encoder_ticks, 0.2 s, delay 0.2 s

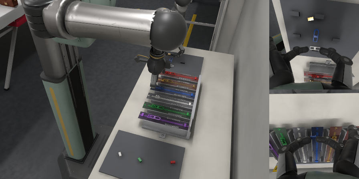R joints 94 7 -110 118 -70 -5 106, 348 16 78, 0 2 -100, -6 100 2, 10, tips 0 -16 129, 23 91 138, 0 11 131, -23 91 139. L joints 101 60 -126 128 -66 -10 -25, 361 297 51, -4 -1 -100, 100 2 -4, 26, tips 0 23 129, 23 -103 129, 0 -21 131, -23 -98 133. Torso joints 802. Base. Camera 512 -760 761, -23 70 -67, 95 32 0
3122,2129,799,3390,1255,1988,3249,10,0,-16,129,23,91,138,0,11,131,-23,91,139,3193,2734,609,3503,1300,1937,1759,26,0,23,129,23,-103,129,0,-21,131,-23,-98,133,802,0,0,2048

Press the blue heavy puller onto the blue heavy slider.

3095,2097,791,3360,1260,1966,3293,0,0,-14,128,23,91,137,0,7,129,-23,91,139,3137,2744,621,3474,1318,1901,1695,26,0,23,129,23,-103,129,0,-21,131,-23,-102,129,805,0,0,2048
